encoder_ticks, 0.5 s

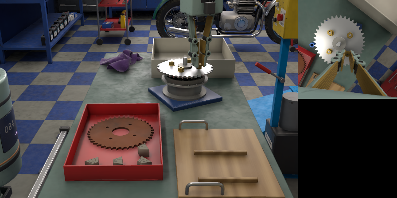R joints -15 36 104 0 39 80, 758 198 147, 0 0 -100, 90 43 0, 16. Torso joints 158. Camera 635 -1069 561, -4 91 -41, 100 4 -1
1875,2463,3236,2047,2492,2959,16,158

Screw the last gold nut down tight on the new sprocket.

1876,2463,3236,2047,2492,3508,9,158
